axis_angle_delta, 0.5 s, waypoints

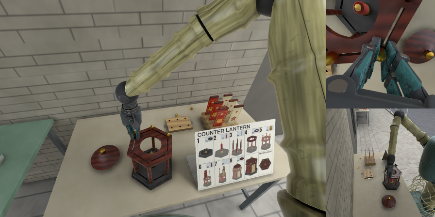R 583 105 231, 0 0 -100, -5 100 0, 14. Base. Head -3 40. Camera 136 -5 759, 76 -4 -65, -5 -100 0

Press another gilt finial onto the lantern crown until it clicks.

position: 0.0 0.0 0.5; rotation: 0.99 -0.14 0.06 0.1; gripper: 0.0
base: 0.0 0.0 0.0
